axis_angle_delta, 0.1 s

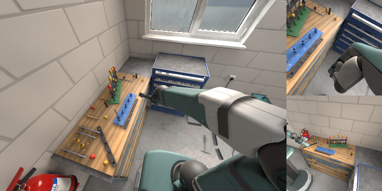R 367 244 296, -28 32 -91, 95 -4 -31, 0, tips 21 44 80, 17 48 125, 6 44 75. Base. Head 13 49. Camera 17 190 829, 64 14 -75, 22 -98 0

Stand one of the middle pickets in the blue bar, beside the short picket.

position: 0.0 0.0 0.0; thumb: 0.0 0.1 0.0; index: 0.0 0.1 0.0; middle: 0.0 0.0 0.0
base: 0.0 0.0 3.0
